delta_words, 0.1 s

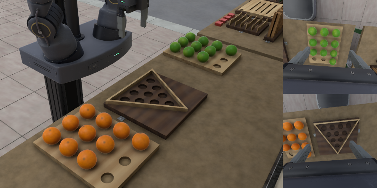R -15 395 939, 0 100 0, 61 0 80, 110. L 278 398 1426, 0 100 0, 61 0 80, 110. Base. Camera 701, 2 58 81, 100 -3 0

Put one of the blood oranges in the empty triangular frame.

R left 10 down 22 near 21 tipaway 0 close 40 L left 1 down 26 near 18 tipaway 0 close 40 B500500500
